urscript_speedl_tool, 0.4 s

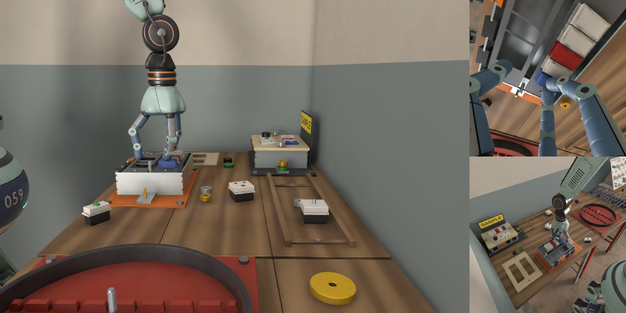R -153 185 770, 0 100 1, 100 0 0, 34, tips 0 -60 146, 7 2 145, -7 4 145. Base. Camera 271, 0 24 97, 100 0 0

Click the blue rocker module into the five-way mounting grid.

speedl(in_tool([0.001, 0.000, 0.037, 0.00, 0.00, 0.00]), a=5)
rq_move(188)
set_thumb([0.000, 0.000, 0.000])
set_index([0.001, -0.001, -0.003])
set_middle([0.001, -0.002, -0.001])
set_base([0.000, 0.000, 0.000])
